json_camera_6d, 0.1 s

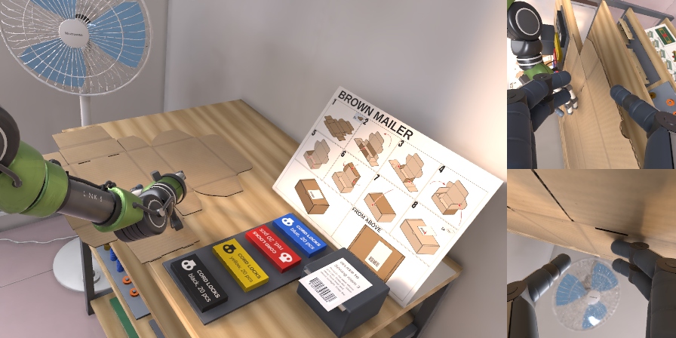R -225 38 995, -37 -7 92, -83 47 -30, 45, tips 0 -32 145, 12 29 146, -12 31 147. L -419 59 892, 80 60 6, -53 65 54, 43, tips 0 30 145, 12 -30 146, -12 -31 146. Base. Camera 1433, 15 -82 -56
{"right": {"position": [-0.225, 0.038, 0.995], "rotation": [0.409, 0.882, 0.232, -0.832, 0.465, -0.303], "gripper": 0.045, "thumb": [0.000, -0.032, 0.145], "index": [0.012, 0.029, 0.146], "middle": [-0.012, 0.031, 0.147]}, "left": {"position": [-0.419, 0.059, 0.892], "rotation": [-0.291, 0.464, -0.837, -0.530, 0.650, 0.545], "gripper": 0.043, "thumb": [0.000, 0.030, 0.145], "index": [0.012, -0.030, 0.146], "middle": [-0.012, -0.031, 0.146]}, "base": [0.000, 0.000, 0.000]}

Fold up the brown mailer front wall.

{"right": {"position": [-0.227, 0.044, 0.997], "rotation": [0.422, 0.878, 0.226, -0.829, 0.474, -0.296], "gripper": 0.049, "thumb": [0.000, -0.032, 0.145], "index": [0.012, 0.038, 0.148], "middle": [-0.012, 0.031, 0.147]}, "left": {"position": [-0.421, 0.081, 0.908], "rotation": [-0.329, 0.487, -0.809, -0.518, 0.623, 0.586], "gripper": 0.045, "thumb": [0.000, 0.032, 0.145], "index": [0.012, -0.030, 0.146], "middle": [-0.012, -0.031, 0.147]}, "base": [0.000, 0.000, 0.000]}
